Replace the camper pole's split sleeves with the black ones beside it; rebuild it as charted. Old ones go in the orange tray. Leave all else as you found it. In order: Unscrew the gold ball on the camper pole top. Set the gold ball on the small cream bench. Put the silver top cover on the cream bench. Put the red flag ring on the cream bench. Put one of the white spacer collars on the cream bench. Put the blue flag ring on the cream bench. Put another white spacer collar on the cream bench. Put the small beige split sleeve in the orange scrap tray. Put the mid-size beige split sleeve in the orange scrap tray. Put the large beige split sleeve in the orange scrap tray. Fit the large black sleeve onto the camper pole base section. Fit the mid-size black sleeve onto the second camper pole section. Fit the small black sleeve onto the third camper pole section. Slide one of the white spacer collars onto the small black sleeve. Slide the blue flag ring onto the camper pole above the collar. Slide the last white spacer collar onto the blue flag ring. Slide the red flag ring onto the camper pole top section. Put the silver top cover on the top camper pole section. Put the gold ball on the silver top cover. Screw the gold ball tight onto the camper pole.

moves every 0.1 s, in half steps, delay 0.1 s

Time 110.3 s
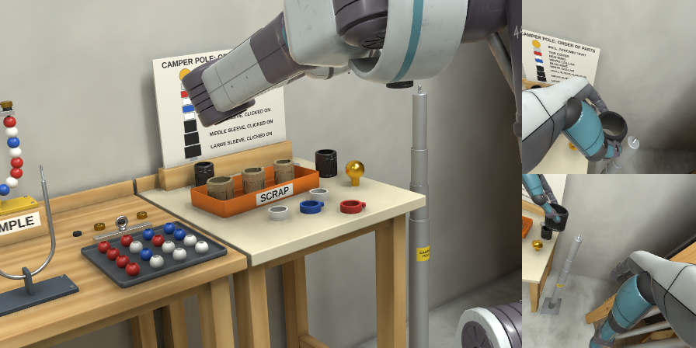C517 R654552620500600501483499598119t521486652i530630654m506630655e749478523 L581557656548571552574500433038t522482653i522402655m509444578e475553565

L505486504
hold
hold
hold
L514502517
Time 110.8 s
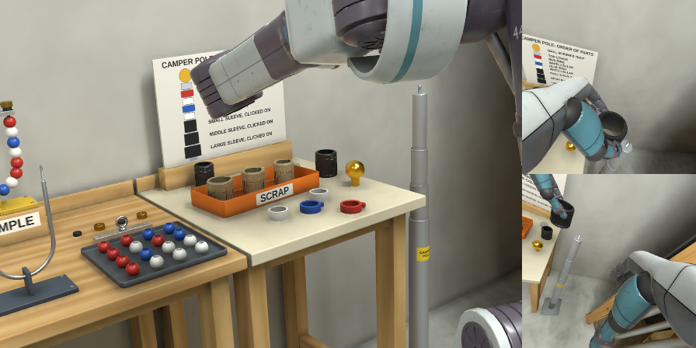C517 R654552620500600501483499598119t521486652i530630654m506630655e749479523 L583553658547571553575500434038t522482653i522402655m509444578e477551568

L532504536
L545506551
L550508555e555492530
L546518548e548494523
L533530538e538506513
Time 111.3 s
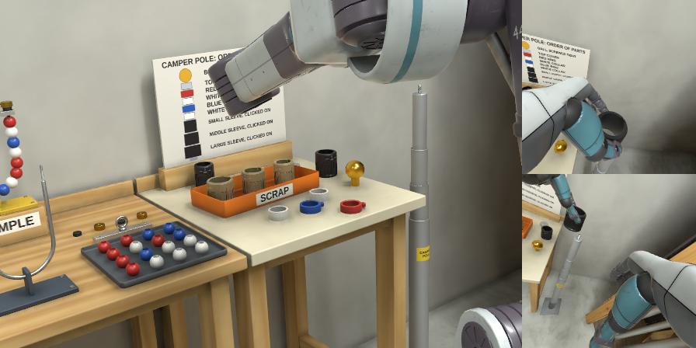C517 R654552620500600501483499598119t521486652i530630654m506630655e749478523 L592554668547571552575500434038t522482653i522402655m509444578e487551573

L518544522e523518501
L506552508e508526494
L501556502e500528490
L500558500e498528487
L500558500e500528486
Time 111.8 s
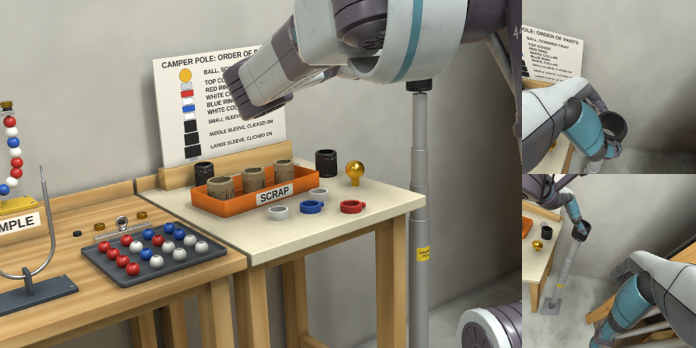C517 R654552620500600501483499598119t521486652i530630654m506630655e749479523 L597566673547571553575500434038t522482653i522402655m509444578e493555574

L499566498e500530486
L499582498e500538483
L498588501e503540481
L500594500e505540479
L500594500e507540478
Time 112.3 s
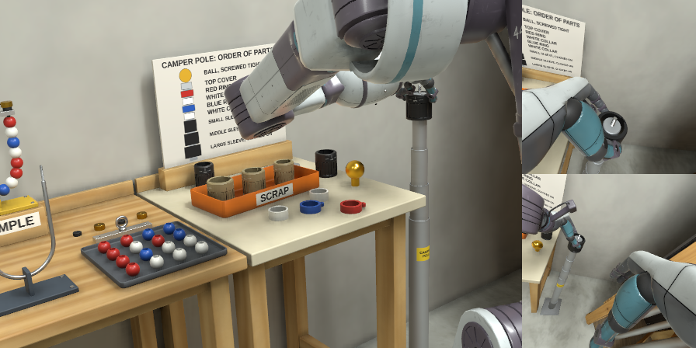C517 R654552620500600501483499598119t521486652i530630654m506630655e749479523 L597586674547571553575500434038t522482653i522402655m509444578e493565569

L499596498e508540480
L499592498500496500500e513538481
L502586499500488500500e529540485
L503578498500478500500e548542488
L507576495500468500500e562544491
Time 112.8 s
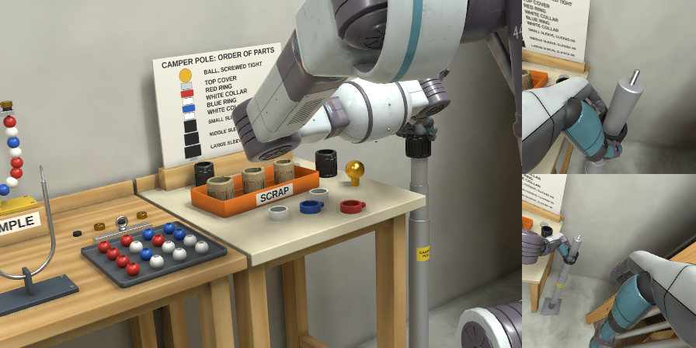C517 R654552620500600501483499598119t521486652i530630654m506630655e749478523 L597611674545571555577500436038t522482653i522402655m509444578e497575564

L505572497501464502500e573542493
L508572497501464502500e580538493
L508572497500462500500e585534492
L506570498500462500500e588528493
L505566497498466501500e585524492
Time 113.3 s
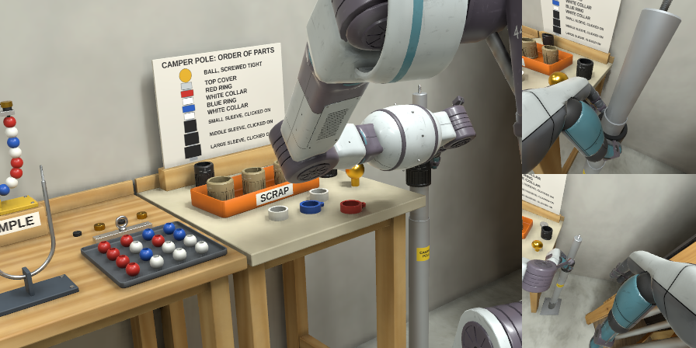C517 R654552620500600501483499598119t521486652i530630654m506630655e749478523 L597631674526570566593499463038t522482653i522402655m509444578e516586562

L504548499500474503500e569514494
L503536498500480503500e551508496
L502518499e529502499
L499504498500496500500
hold
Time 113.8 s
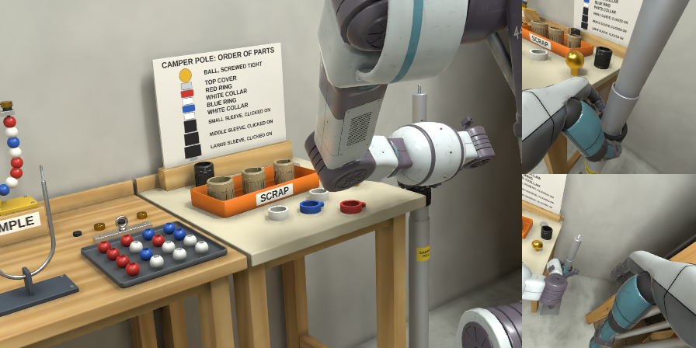C517 R654552620500600501483499598119t521486652i530630654m506630655e749479523 L598644673511571570599500484038t522482653i522402655m509444578e531590561

hold
hold
L504502499
L505506497e500492507
L502510496e498486511
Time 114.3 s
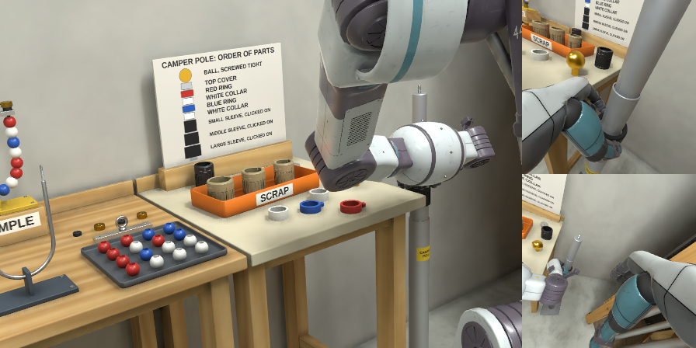C517 R654552620500600501483499598119t521486652i530630654m506630655e749478523 L598643673511571570599500484038t522482653i522402655m509444578e532590561

L500510500e498488511
L500512500e501494504
L500512500
L500506500
hold
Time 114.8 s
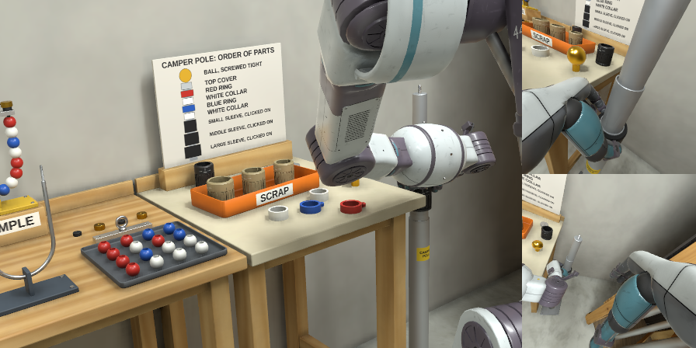C517 R654552620500600501483499598119t521486652i530630654m506630655e749478523 L598646673511570570599500484038t522482653i522402655m509444578e532588562

L500500500
hold
hold
hold
L498522501
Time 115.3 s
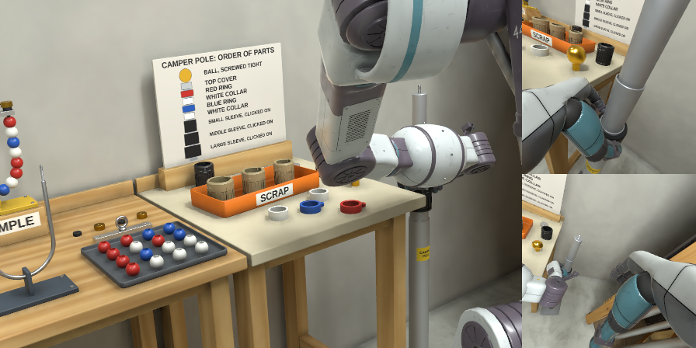C517 R654552620500600501483499598119t521486652i530630654m506630655e749478523 L598647673511571570599500484038t522482653i522402655m509444578e532588562

L498546501
L498564501
L500568503e528512491
L498566501e529508492
L498556501
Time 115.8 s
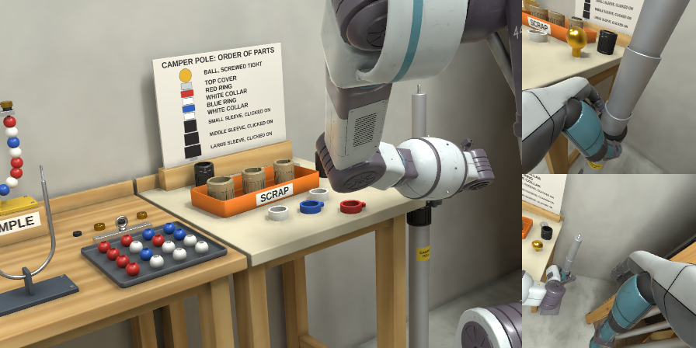C517 R654552620500600501483499598119t521486652i530630654m506630655e749478523 L598659673511571570599500484038t521482653i521402655m509444578e537591560

L497542502
L497534502
L498524504
L498526501
L498534504
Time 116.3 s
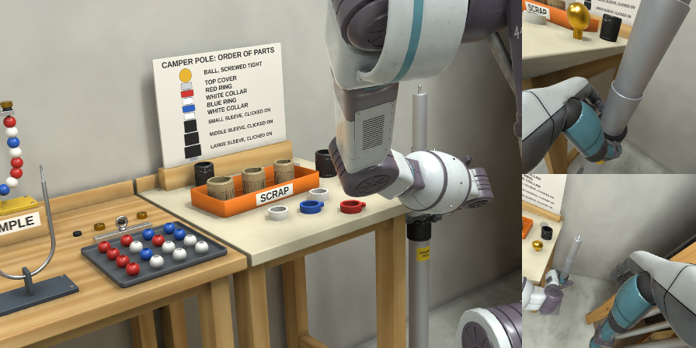C517 R654552620500600501483499598119t521486652i530630654m506630655e749478523 L598668673511570570599500484039t522482653i522403654m509444578e542592558

L498540504
L499538506
hold
hold
L499532508494498499500
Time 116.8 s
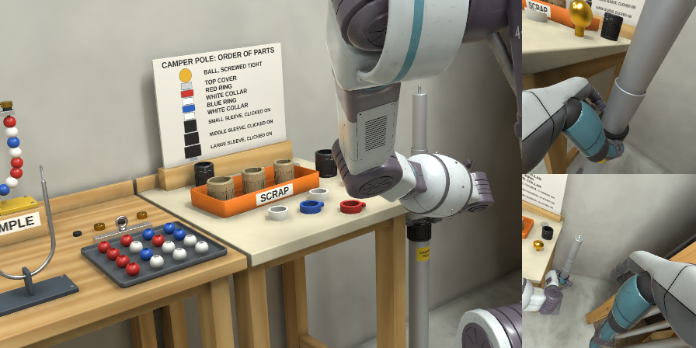C517 R654552619500600501483499598119t521486652i530630654m506630655e749478523 L598670672511569571599501483038t527482653i524402655m509444578e544593557

L499522508
L499512508
L499502508
L499496508e499490508
L499496508
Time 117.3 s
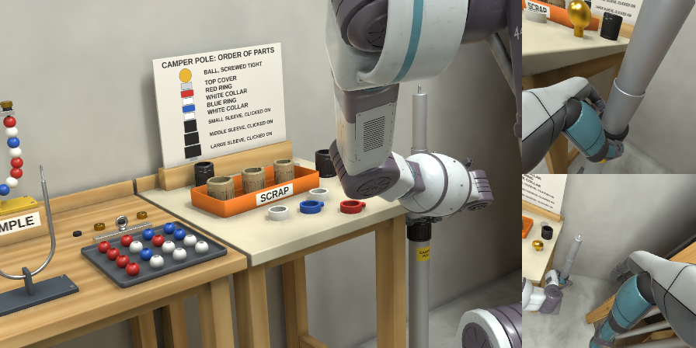C517 R654552620500600501483499598119t521486652i530630654m506630655e749479523 L598669673511570570599500484038t525482653i523403654m509444578e542594557

L499498506
hold
hold
Lt503467494
hold
hold
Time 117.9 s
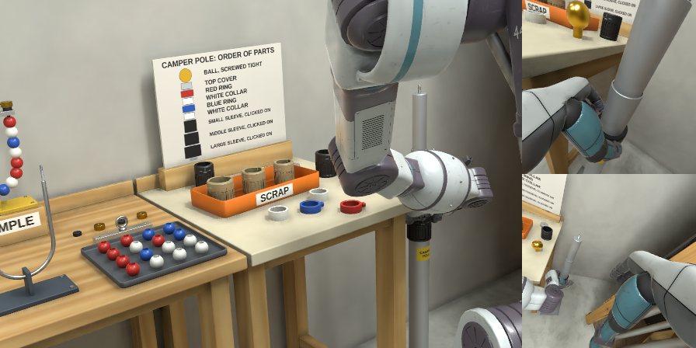C517 R654552620500600501483499598119t521486652i530630654m506630655e749479523 L598669673511571570599500484039t522483653i521403654m509444578e542592558

L498496504
L498494504
Lt504467494i505531494
L500494503
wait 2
L500500503t502484498i502515498
L500504503t501500500i500501500
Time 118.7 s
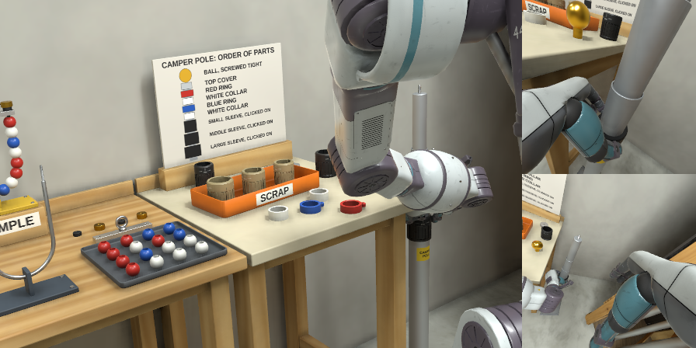C517 R654552620500600501483499598119t521486652i530630654m506630655e749479523 L598669673511571569599500485039t522483653i521403655m509444578e542592558

Lt500501500i500499500
hold
Lt500499500i500499500
Lt500501500i500499500
Lt500504500i500495500m500500501
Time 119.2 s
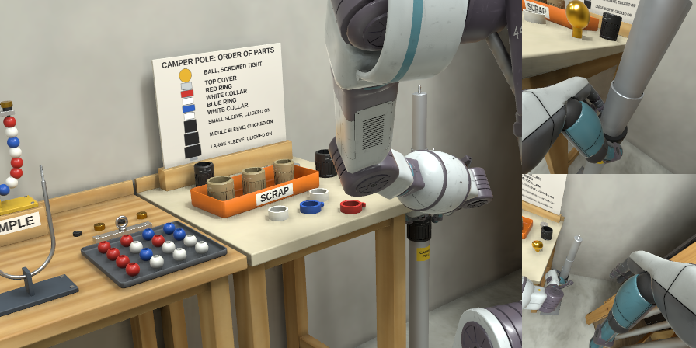C517 R654552620500600501483499598119t521486652i530630654m506630655e749478523 L598669673511571570599500484043t522486653i521401655m509444578e542592558

L500496500t500507500i501492500m500501507
L500476500t499508500i500491500m500502509
L500452500t499505500i500494500m500502509
L498428501t500502500m500500507e463484516
L500416503500502500500m500499505e455480519
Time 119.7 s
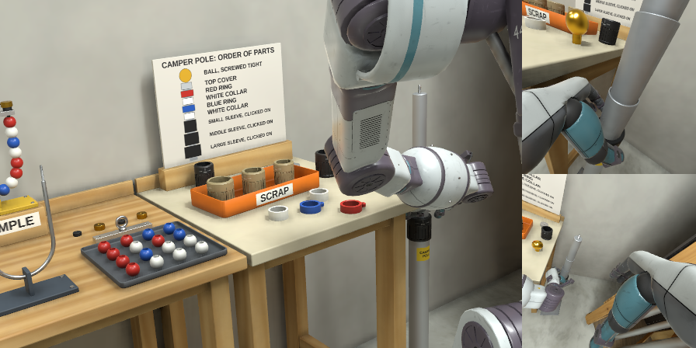C517 R654552620500600501483499598119t521486652i530630654m506630655e749479523 L598664673511571570599500484054t521494653i521391655m509446587e539592559

L498414504500516500500t500499500e432478518
L496424501500532500500m500500502e407478514
L491424504502548499500e379470511
L490428500499560498500e364462507
L478426489500558500500e361454499
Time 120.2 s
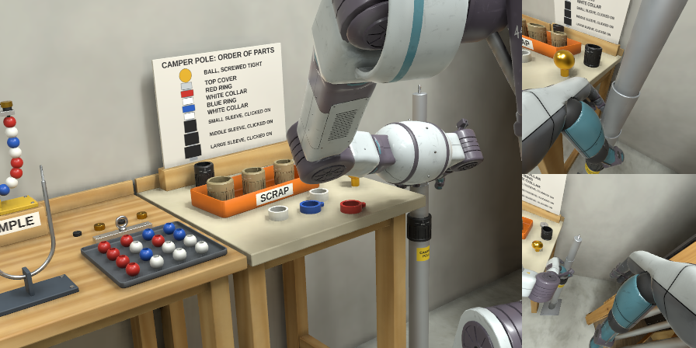C517 R654552620499600501483499598119t521486652i530630654m506630655e749479523 L598642674525571566593500464055t521493653i521391655m509446593e518585563

L468424476502548499500e367450490
L459434458500530497500e387462481
L447444449t500498500i500502500e404474474
L432452462499506498500t500497500e412476471
L415458486t501490500i501509500m500500498e413468470
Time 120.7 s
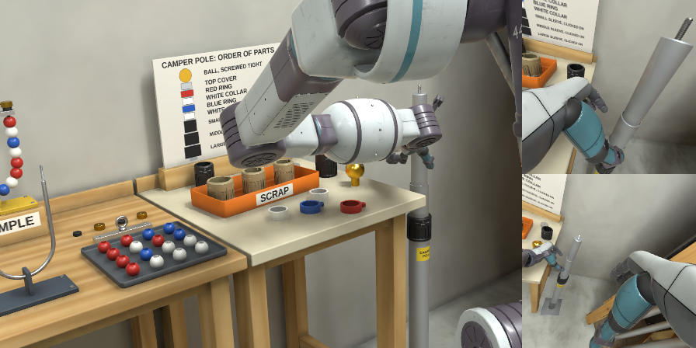C517 R654552620500600501483499598119t521486652i530630654m506630655e749479523 L589624665546571554576500435054t521493653i521391655m509446593e486575559

L397466513500504500500t500498500i500502500m499500500e416460471
L386474533500504500500m500500501e419456471
L383476542499506498500e425456472
L383474545e429456471
L382472543500504500500t500501500e436454471
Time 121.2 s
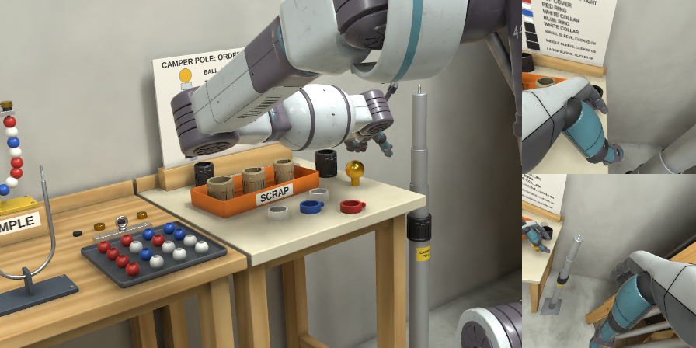C517 R654552620500600501483499598119t521486652i530630654m506630655e749479523 L562615668548571552573500432049t521489653i521394655m509446593e465565551

L383472542500504500500e442454472
L390474538502504499500e450458474
L400480535500504500500e460464477
L425484528e473472485
L449486518e482482491
